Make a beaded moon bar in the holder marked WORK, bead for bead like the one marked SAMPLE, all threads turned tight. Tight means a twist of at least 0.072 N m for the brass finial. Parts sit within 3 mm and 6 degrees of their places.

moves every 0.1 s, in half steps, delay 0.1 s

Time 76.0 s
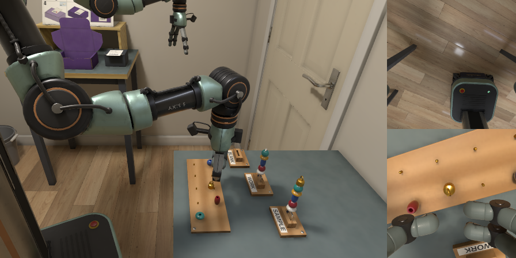C532 R520613375500600500516500599022t500480629i512519631m488519631e446554344 L486576545500600500547500412126t500575645i512426647m488426647e417530508

R489510499
hold
hold
hold
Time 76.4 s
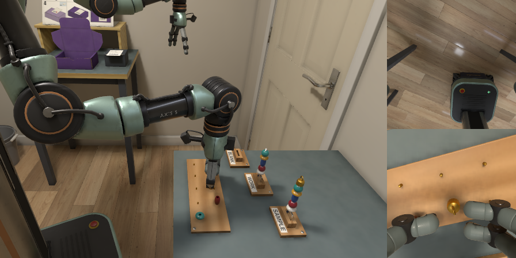C532 R517617375500600500514500599022t500480629i512519631m488519631e443555343 L486576545500600500547500412126t500575645i512426647m488426647e417530508

R500508500500498500500
R502520499
R500532500
R500534500
R498528501
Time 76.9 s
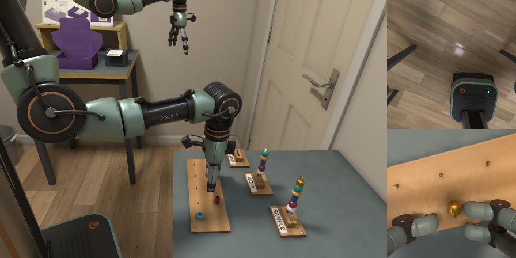C532 R517621374500600500513500599022t500480629i512519631m488519631e443556345 L486576545500600500547500412126t500575645i512426647m488426647e417530508

R498516501
hold
hold
hold
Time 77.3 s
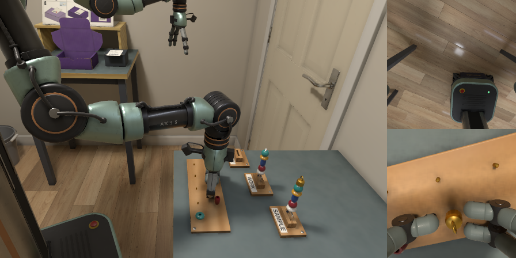C532 R518625375500600500513500599022t500480629i512519631m488519631e443557347 L486576545500600500547500412126t500575645i512426647m488426647e417530508

Rt500506500i500495500m500494499
hold
Rt500506500i500495500m500495500
Ri500495500m500495500
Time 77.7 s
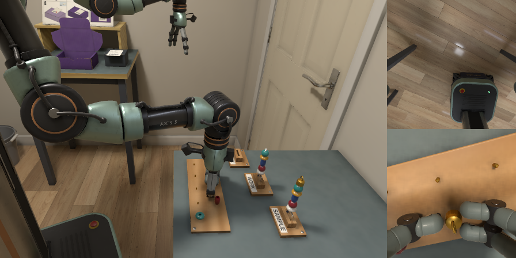C532 R517625375500600500513500599013t500485629i512515631m488514630e443557347 L486576545500600500547500412126t500575645i512426647m488426647e417530508

Rt500502500i500495500m500495500
Rt500500501i500495500m500495500
Rt500500499i500499499m500500499
Rt500502498i500499499m500499499
